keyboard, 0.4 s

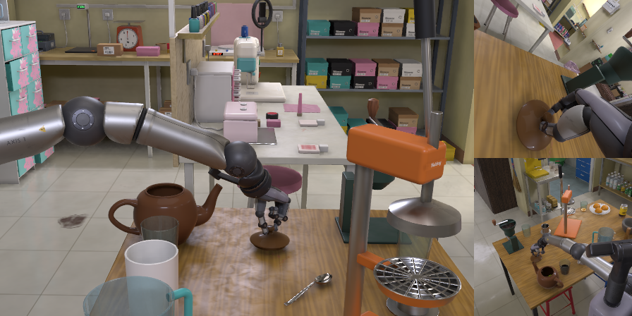R 76 501 1062, 0 100 0, 80 0 60, 7, tips 13 26 104, 13 53 105, 6 37 54, -8 34 48. Camera 548, 0 31 95, 100 -1 0

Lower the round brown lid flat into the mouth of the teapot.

> a6 r77 w1 q2 x7
